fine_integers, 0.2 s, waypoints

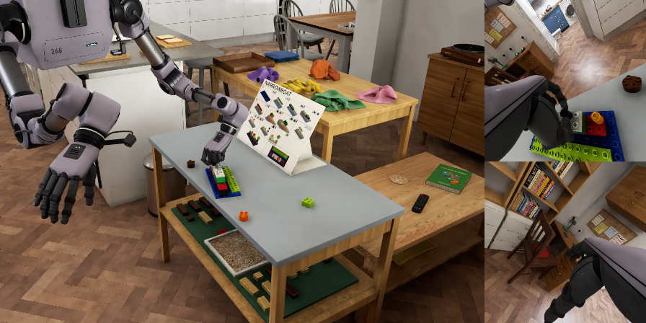R 663 -348 341, 5 -29 -96, 52 -81 27, 96, tips 15 -12 123, 26 105 124, 5 106 125, -16 106 122, -40 102 103. L 344 353 61, 1 -1 -100, 5 100 -1, 5, tips 15 -31 108, 22 -57 108, 5 -45 63, -12 -43 56, -28 -40 51. Base. Camera 1459 -687 869, -60 65 -46, 73 68 1
66260,-34810,34083,27394,7789,-371,9600,1504,-1207,12306,2592,10544,12443,500,10635,12532,-1610,10620,12174,-3973,10203,10318,34448,35309,6067,798,31330,-84,512,1538,-3099,10780,2186,-5747,10795,500,-4476,6262,-1180,-4323,5593,-2771,-3997,5061,0,0,0

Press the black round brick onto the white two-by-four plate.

66250,-34768,34054,27393,7788,-369,9600,1499,-1201,12307,2592,10539,12445,500,10631,12533,-1610,10615,12175,-3972,10200,10320,34448,35309,7567,793,31344,-38,910,1541,-2758,10790,2195,-6200,10803,500,-4479,6256,-1166,-4289,5586,-2750,-4004,5055,-27,-7,0
